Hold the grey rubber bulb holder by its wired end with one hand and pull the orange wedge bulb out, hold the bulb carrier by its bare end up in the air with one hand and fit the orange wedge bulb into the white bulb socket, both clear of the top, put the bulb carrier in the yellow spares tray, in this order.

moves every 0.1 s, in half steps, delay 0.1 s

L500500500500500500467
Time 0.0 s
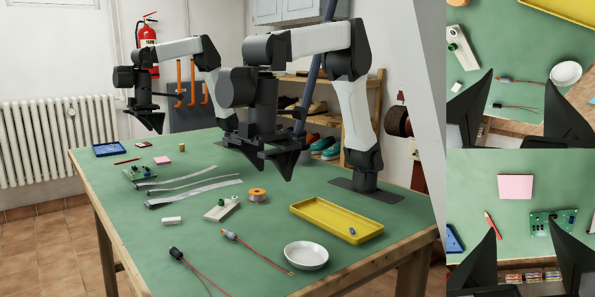C516 R435566537501600500558499419075 L521564417499600500559501420075

L494502502501490502500
L485506503505474504500
L476510504509458506500
L468514503512446506500
L462514502513438508500
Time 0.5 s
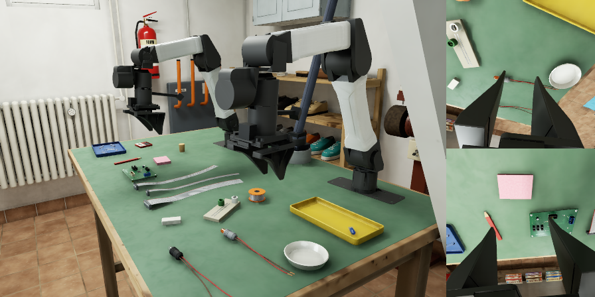C516 R435566537501600500558499419075 L520565417498600502567503425042

L460514502515436507500
L460514502515434507500
L458514500516434506500
L457512498515434504500
L455512495515434504500
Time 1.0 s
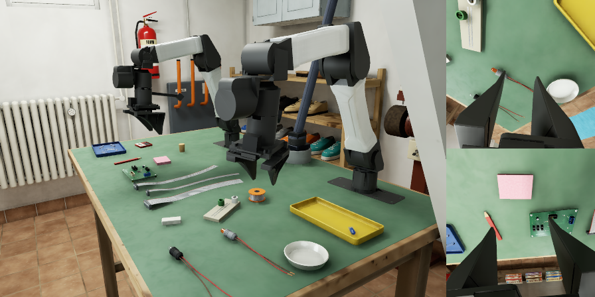C516 R435566537501600500558499419075 L515568417494599509590509456042

L457510494517434503500
L458510493517434503500
L459510490518434502500
L458510488518434502500
L458510486518434502500
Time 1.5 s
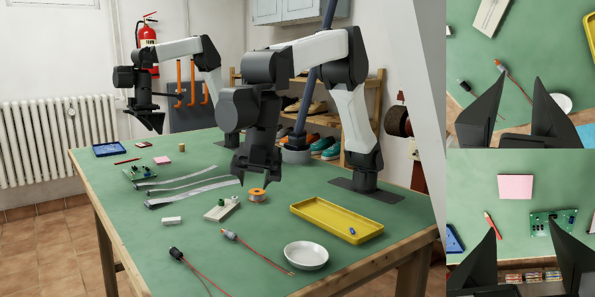C516 R435566537501600500558499419075 L509570415490598514599512492042

L459510483518436502500
L460508482520438501500
L462508480520438501500
L462508478520438501500
L461510476520438501500
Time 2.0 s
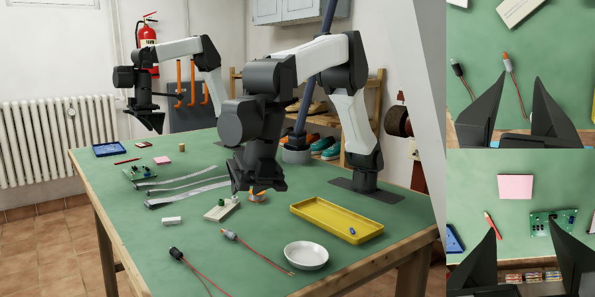C516 R435566537501600500558499419075 L503572412485597519596510527042

L462512473520440501500
L463518472520442498500
L459530466518444502500
L451544454513444508500
L459554463510454508500
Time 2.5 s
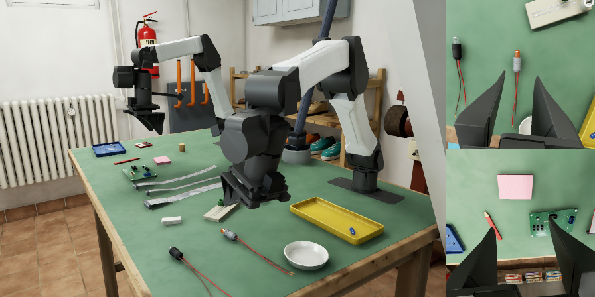C516 R435566537501600500558499419075 L499576407479595524583504556042

L480558482510470500500
L494546495509484499500
L500528503
L501514502504496499500
hold
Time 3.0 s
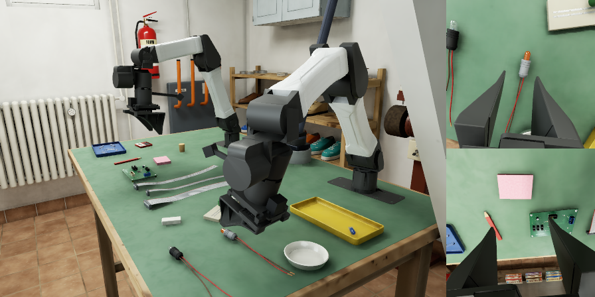C516 R435566537501600500558499419075 L497584405478594525575500566042

hold
L494516499501500504500
L489536498496506508500
L490552500494508509500
L491556501496506508500
L497546502496504505500
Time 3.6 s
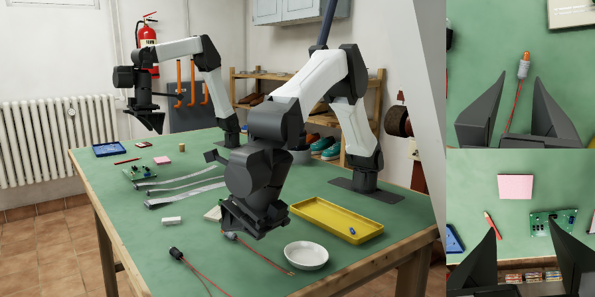C516 R435566537501600500558499419075 L498589406477594526576500565042

L499534506501502502500
L499522506
L501514504
hold
hold
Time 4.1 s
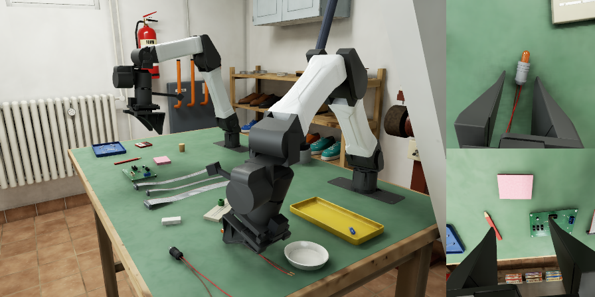C516 R435566537501600500558499419075 L498594407477594526576501565042

R507500468486508500460 L500506503500502500460
R516500435471516501460 L500506503500502500460
R529498402457524501460 L497506500498502501467
R539496378445528502479
R544494364440530501500
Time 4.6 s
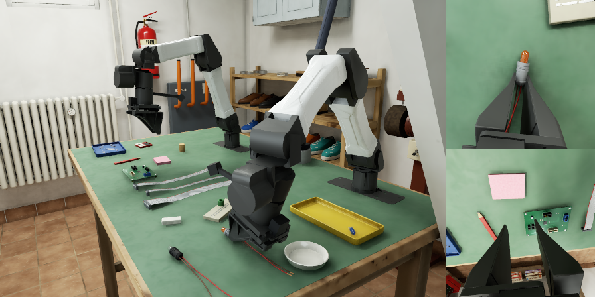C516 R438566531501600491555492417028 L498594407477594527577500564015

R545490358437532500500 L496502498498500501500
R546488353434532500500 L498490504502498499500
R546486350434534500500 L500474510505496497500
R546480350432534501500 L500464510
R542474351432534501500 L501456509
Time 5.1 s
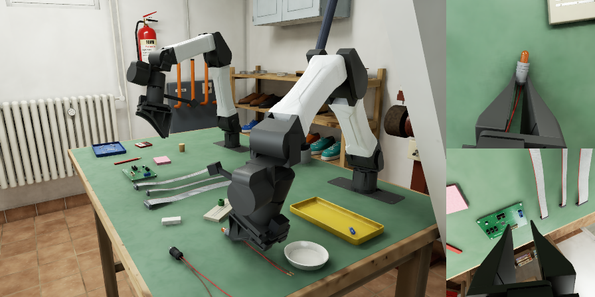C516 R449567511498592461542465416028 L498593408477594527576500564015

R537470351431534502500 L504454509506494498500
R532466355432536504500 L506454513509492499500
R532464358431536502500 L507452520512488496500
R533462362429536503500 L507452527515486497500
R535460365429536503500 L507452531518482497500
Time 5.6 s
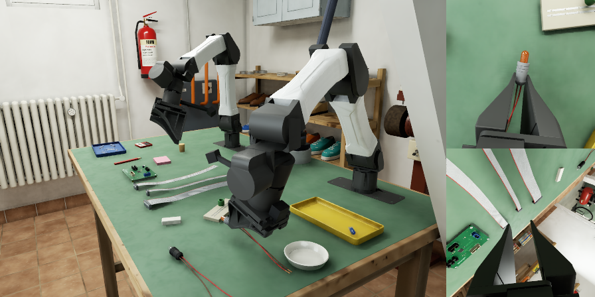C516 R461567489491575434529439426028 L499586409478593529574497567015

R536456367428536502500 L507454534520480498500
R536450367428538502500 L507458534520480498500
R536446367425538501500 L505460535520480498500
R538448370425538501500 L504462534520480498500
R537446376427538500500 L504462534520480498500
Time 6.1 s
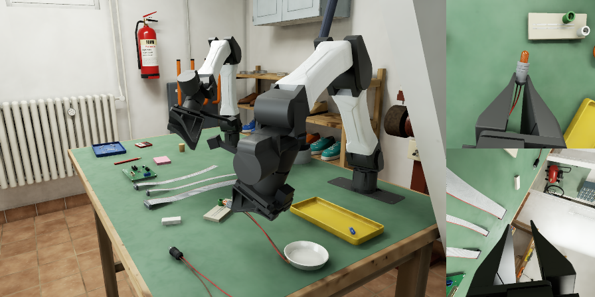C516 R473567469480551416519418446028 L500579414476591534568490573015

R538444380424540500500 L506466533520480498500
R537444386426540499500 L506468533520482498500
R539452392430538498500 L505472528518484497500
R539456399434536497500 L504474527516486498500
R539468402443530499500 L502476523513488498500
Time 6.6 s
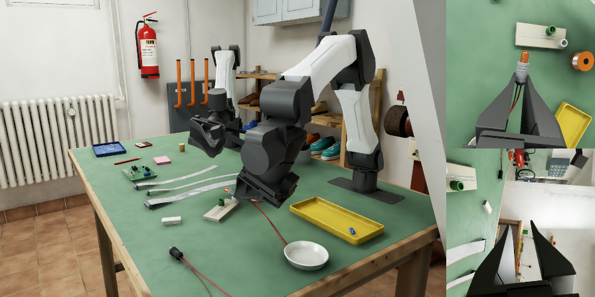C516 R485567449467523408512405472028 L502574418474588540560482578015

R538486407457526498500 L501478522512488499500
R535500421472516498500 L500482517
R532504438482506498500 L500486514
R520504462
R509502481494500499500 L500494507503498500500
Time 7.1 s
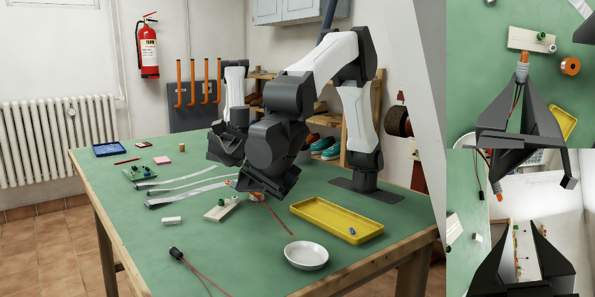C516 R494568433459505409510401490028 L502572421473586543556478580015

R501496492
hold
R499496496497500500500
R505510487498490504500
R512528475500480507500
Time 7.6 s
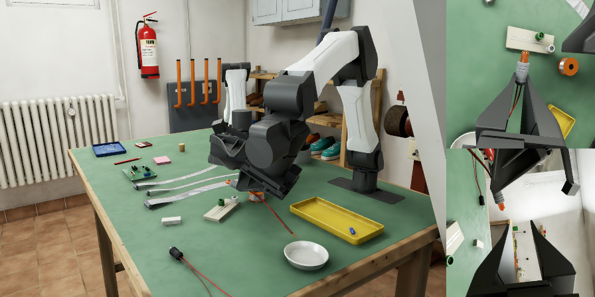C516 R495569431459504409510401491028 L503572422473586543556478580015

R509546464505478507500
R501556460507480507500
R497546461
R494536467
R495528472506494501500
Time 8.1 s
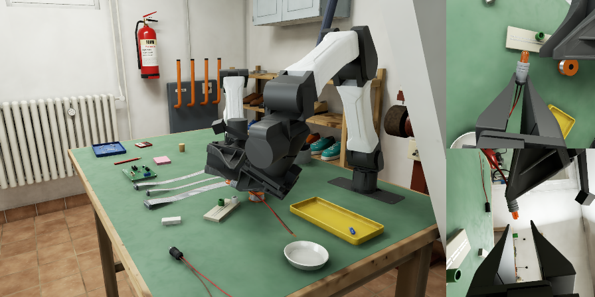C516 R494576425467505406513401490028 L502572422473586543556478580015

R496520476506498501500
R498514480
R498510484503500500500
R499508491
hold
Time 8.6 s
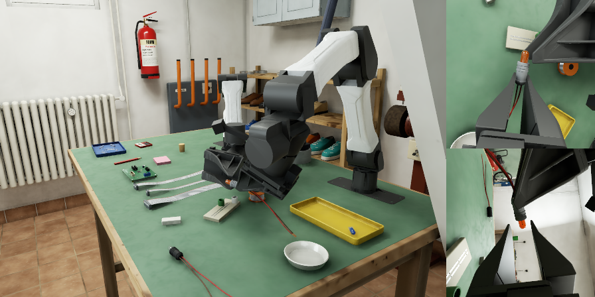C516 R493576421468505406514401490028 L502572422473586543556478580015

R499510498
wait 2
R499512498503498498500
R498512497505496494500
R494508495504498495500
R494504495
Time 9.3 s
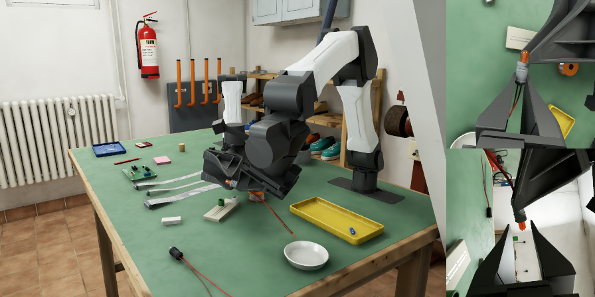C516 R492577420468505405513401490028 L503572422473586543556478580015

R497502495
hold
R502506499502498499500
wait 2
R502506499502498499495
hold
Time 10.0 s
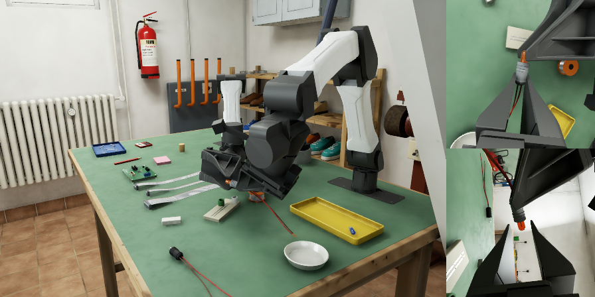C516 R492576420468506406512401490028 L502572422473586543556478580015

R502506499502498499495
hold
R502506499502498499495
hold
R502506499502498499496
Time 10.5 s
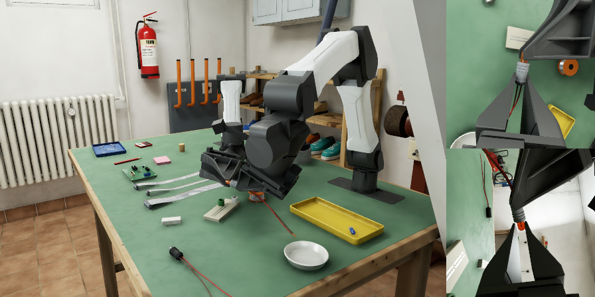C516 R492576419468505405512401490013 L502572422473586543556478580015

hold
R503508500502498499497
hold
R498506501502500499500 L501496502
R475502503500508500500 L510502498501498494500
R449498504500516500500 L523510491498496487500
R425494509498524501500 L534518486495498479500
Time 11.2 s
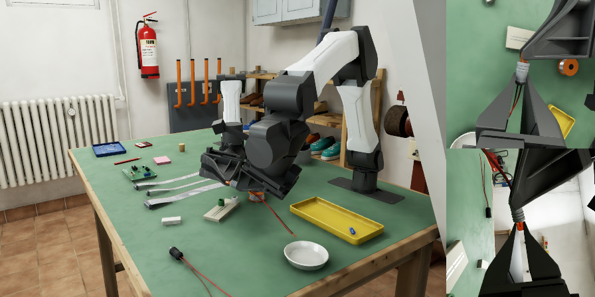C516 R491576419468505405512401490008 L503572421473586543556478580015

R406490512500530503500 L545524483493498473500
R392488517499540506500 L551528482490496465500
R383488518500550507500 L559532483490492461500
R385486520496554505500 L563534485492490461500
R424484517492542499500 L547528494497488475500
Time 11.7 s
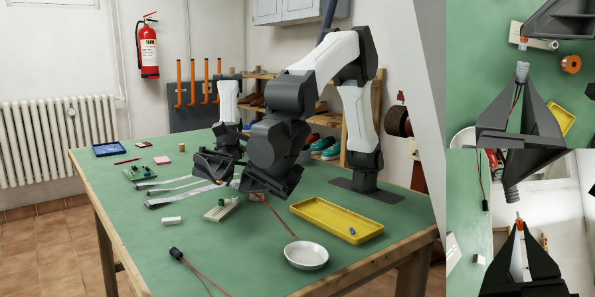C516 R479575421457505410512401489008 L507574419481590540551475582015

R446482514488526494500 L534520493499492488500
R455482509487516492500 L526514492500498497500
R463484506488508494500 L519508489499506498500
R471488504493502497500 L516504488497512495500
R482492503497498500500
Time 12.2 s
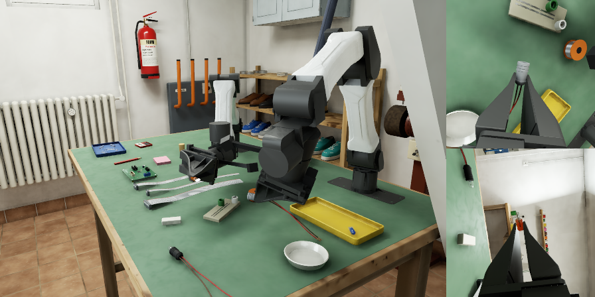C516 R470574423445503417509401491008 L513577418486591540547470583015

hold
hold
hold
hold
hold
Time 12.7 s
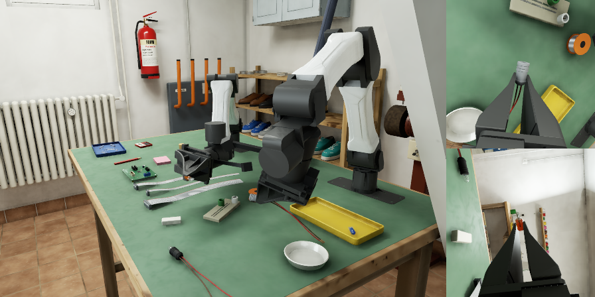C516 R468574423445502416509401491008 L513577417489591539549471582015

R502494499
hold
R503494500
R511510509510498493500 L498484501498506504500
R522530521524496486500 L493462500496510512500
R536542534538492478500 L487444495491514519500
R549550541549490473500 L484434492488516521500
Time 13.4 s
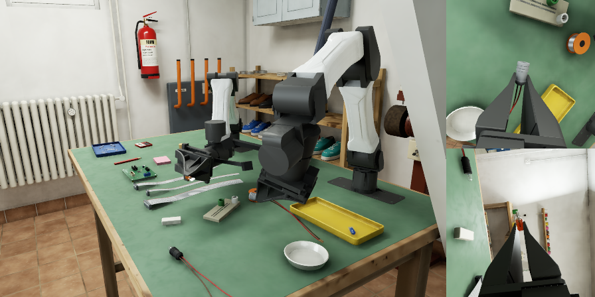C516 R470574425446509416506401486008 L513574416487592537552474581015

R561556548556488468500 L480436489486518522500
R569556557560488467500 L480444485486520522500
R572556564563488465500 L479456481486522522500
R573554573566488466500 L480464475486522522500
R575552579568488464500 L480476468485524520500
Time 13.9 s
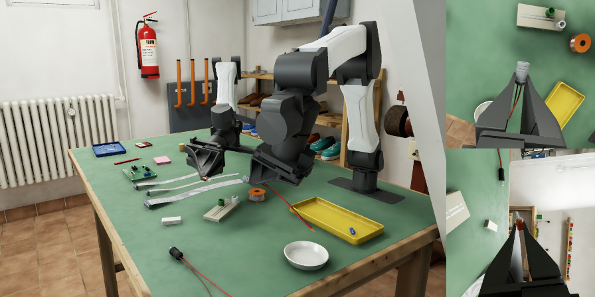C516 R480577431455535418495407463008 L509565413479593530561489578015

R578548582568488464500 L480488461484522519500
R580546586568488464500 L478494459484524519500
R582546589567488463500 L478496459484526519500
R582542592568488462500 L474508457483526517500
R582536596568488462500 L473522458483524514500
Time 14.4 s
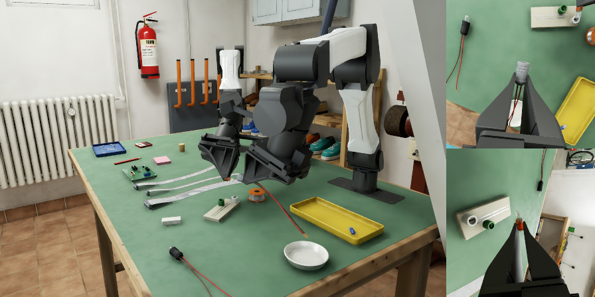C516 R494580442471569433483428433008 L505563404473593523572504570015

R583528598568488464500 L470544465487516509500
R586524598568488464500 L472562474491506504500
R586526598570488463500 L471574486494502499500
R585526599570490463500 L476582497498500497500
R583522601570490463500 L476584504499498496500
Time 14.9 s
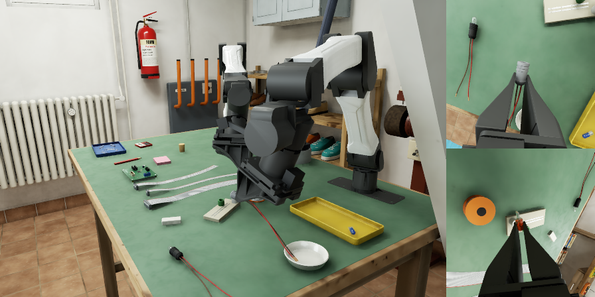C516 R507581452490590457479456413008 L501573402473594522576507565015

R581516602570488463500 L479582505501498494500
R579512598568486464500 L482574505
R580510593565486464500 L483564504500498497500
R576524569553486468500 L486556505
R566540539536488472500 L487550502499498498500
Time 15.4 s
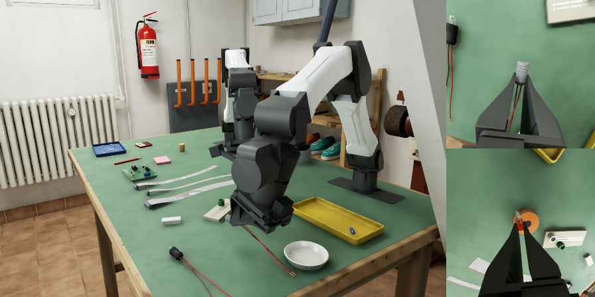C516 R520583463510599488481490402008 L499586405476594525576503564015

R548558515521490481500 L491544501499498498500
R527566500506494488500 L494540502499498498500
R514560495 L496532501
R505550494496498498500 L497526500
R504536495497498500500 L497520500
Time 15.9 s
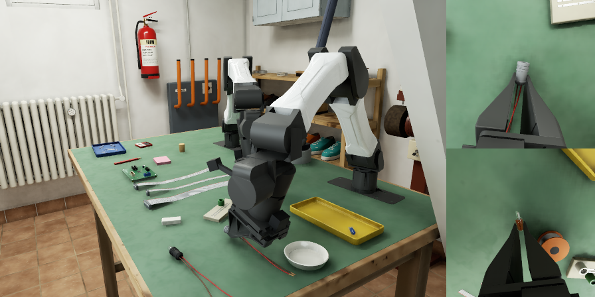C516 R525593466517598499484502401008 L498592406477594526576501565015

R504526499499498498500 L500516500499500498500
R504518502502498499500
L500510500500500497500
hold
hold
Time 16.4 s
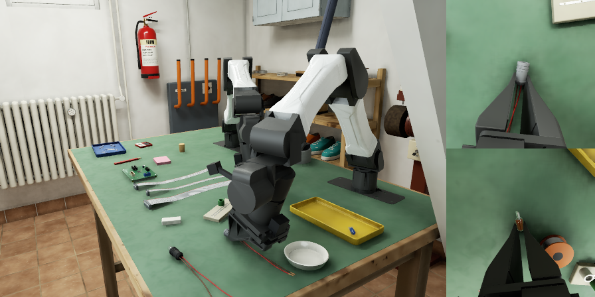C516 R526595466518598498484501401008 L498594406477594526576501565015

R504518502
R504522502
R504524502
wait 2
R504522502501498502521 L502504499499498498524
hold
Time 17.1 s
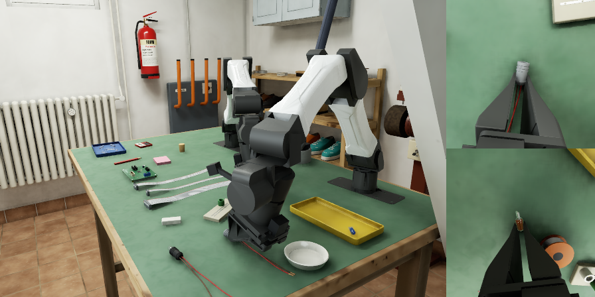C516 R526595466518598498484501401008 L498594406477594526576501565015

R505522507
L505504504502500496500
R506506530514496500500 L514486512504504492500
R508478546519494496500 L527452528509510489500
R506450550515490494500 L532430539505522487500
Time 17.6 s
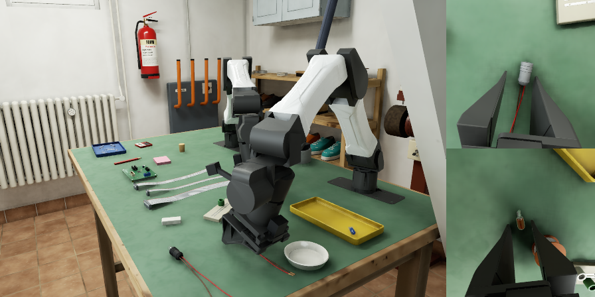C516 R525595463518598495483498401029 L497593406476594525576502565039

R502426538503482490500 L527426542496534491500
R498414521485474486500 L521438547489546495500
R495418513473464482500 L513460547485554496500
R491432519471458479500 L508478546483560497500
R490444527469454477500 L505486548480562497500
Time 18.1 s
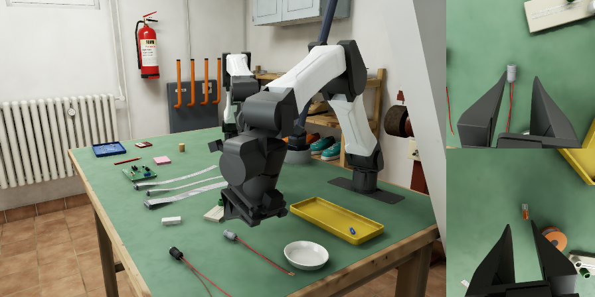C516 R524584469523597495493497400029 L499582413483595526587502548039

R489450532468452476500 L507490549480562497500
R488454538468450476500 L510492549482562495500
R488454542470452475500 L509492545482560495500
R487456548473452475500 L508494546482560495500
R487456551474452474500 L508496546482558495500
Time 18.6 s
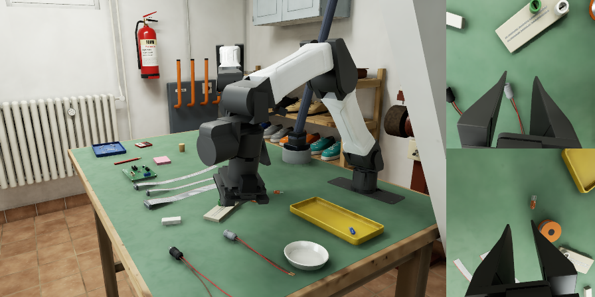C516 R520576476537592489515482403029 L498581422492598521599505515039

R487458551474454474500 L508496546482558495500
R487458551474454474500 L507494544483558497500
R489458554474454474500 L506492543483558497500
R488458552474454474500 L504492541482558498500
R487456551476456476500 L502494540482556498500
